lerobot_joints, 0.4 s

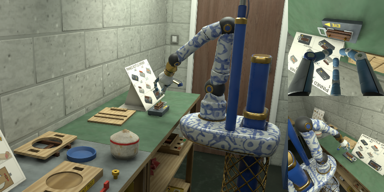R joints 23 -15 33 145 -38 30 -21, 388 -37 149, 44 -36 -82, 49 86 -12, 22, tips 0 -19 147, 17 9 147, -17 9 147. Torso joints 513. Base. Camera -245 1772 619, 36 -90 -26, -92 -38 3
{"j1.pos": 22.9, "j2.pos": -15.0, "j3.pos": 32.5, "j4.pos": 145.4, "j5.pos": -38.3, "j6.pos": 29.7, "j7.pos": -21.3, "grip.pos": 16, "thumb_x.pos": 0.0, "thumb_y.pos": -19.4, "thumb_z.pos": 146.7, "index_x.pos": 16.7, "index_y.pos": 9.4, "index_z.pos": 146.6, "middle_x.pos": -16.6, "middle_y.pos": 9.3, "middle_z.pos": 147.0, "t1.pos": 512.8, "forward.pos": 0.0, "left.pos": 0.0, "turn_left.pos": 0.0}

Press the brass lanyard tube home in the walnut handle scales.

{"j1.pos": 24.5, "j2.pos": -17.3, "j3.pos": 36.2, "j4.pos": 147.0, "j5.pos": -42.5, "j6.pos": 29.7, "j7.pos": -15.1, "grip.pos": 16, "thumb_x.pos": 0.0, "thumb_y.pos": -20.0, "thumb_z.pos": 146.8, "index_x.pos": 17.1, "index_y.pos": 9.6, "index_z.pos": 146.7, "middle_x.pos": -17.1, "middle_y.pos": 9.4, "middle_z.pos": 147.1, "t1.pos": 512.7, "forward.pos": 0.0, "left.pos": 0.0, "turn_left.pos": 0.0}
